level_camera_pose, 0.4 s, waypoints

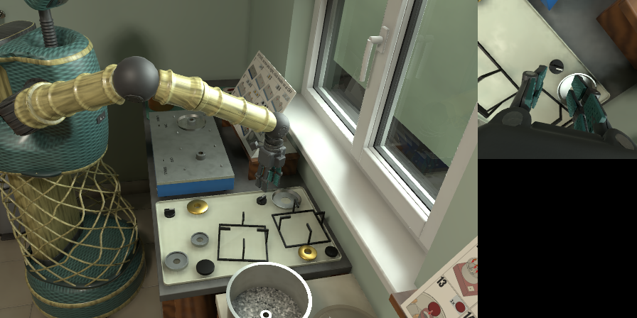R 151 902 1168, -2 100 1, 75 1 66, 48. Base. Camera 1006, 3 57 82, 100 -5 0
R538726542498600501575501566048 B500500500

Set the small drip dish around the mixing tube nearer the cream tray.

R547737537500600501573499568048
